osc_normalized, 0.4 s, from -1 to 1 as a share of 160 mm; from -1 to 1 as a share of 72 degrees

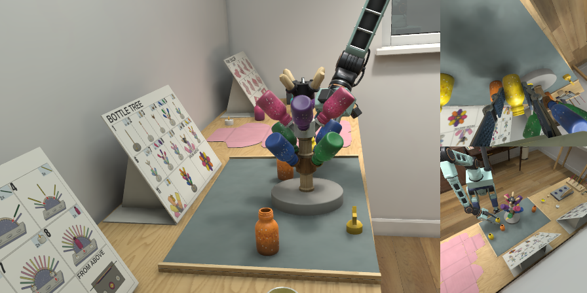R 512 120 87, 13 67 -73, -95 29 9, 44. Base. Camera 58 1218 458, 55 -79 -28, -83 -55 -8

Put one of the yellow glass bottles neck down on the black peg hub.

[0.016, -0.091, -0.008, -0.315, 0.213, -0.074, 0.52, 0.000, 0.000, 0.000]
